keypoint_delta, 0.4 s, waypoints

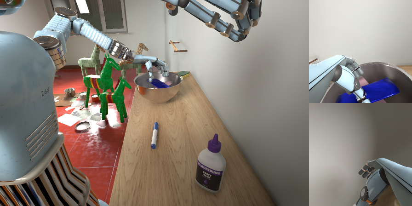R 90 2 324, 36 63 69, 82 14 -55, 108, tips 16 23 126, 25 155 127, 7 155 127, -11 156 122, -28 156 103. L 8 294 828, 26 93 -27, -84 8 -53, 83, tips 16 -40 127, 25 -139 127, 7 -139 127, -11 -138 122, -28 -140 106. Camera 426, -2 48 88, 100 4 0

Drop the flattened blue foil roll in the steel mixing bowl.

R500500500 L493430495512506505515492514t500501500i500499500m500499500r500498500l500499500
